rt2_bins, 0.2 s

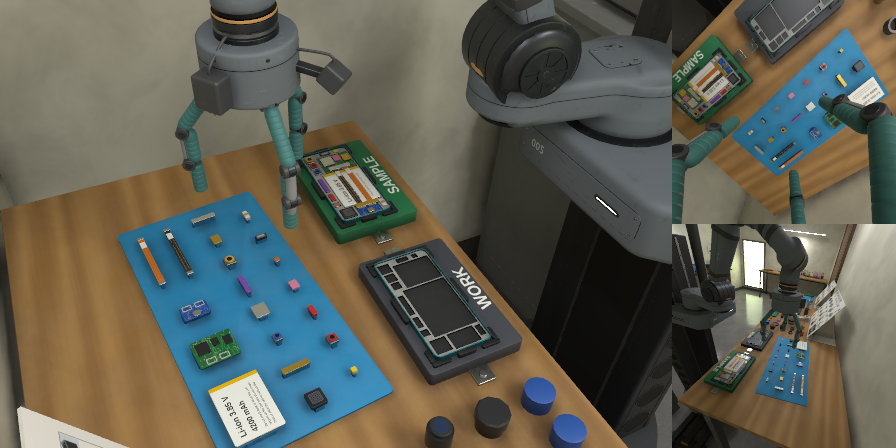R 521 -70 148, -1 0 -100, -8 100 1, 128. Base. Camera 698 519 648, -31 -67 -67, -91 42 0

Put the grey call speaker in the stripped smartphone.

0 128 128 114 128 128 128 0 128 128 128
